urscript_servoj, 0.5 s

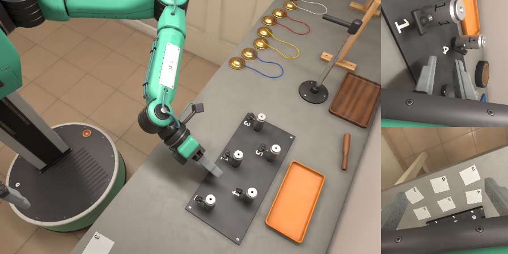R joints 107 28 -87 98 -73 99 -108, 551 -76 240, 0 0 -100, 0 100 0, 110. L joints 74 56 -88 109 19 -64 -32, 714 327 51, 84 17 -52, 55 -32 77, 24. Torso joints 579. Camera 845 105 694, -36 36 -86, 72 70 -1
servoj([1.8714, 0.4837, -1.5117, 1.7144, -1.2776, 1.7257, -1.8807]) # right
rq_move(0) # right
servoj([1.2919, 0.9826, -1.5280, 1.8970, 0.3369, -1.1238, -0.5623]) # left
rq_move(199) # left
set_torso([0.579])

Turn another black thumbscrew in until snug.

servoj([1.8723, 0.4830, -1.5115, 1.7128, -1.2771, 1.7269, -1.8811]) # right
servoj([1.0502, 1.0462, -1.2410, 1.9981, 0.3077, -1.1713, 0.4340]) # left
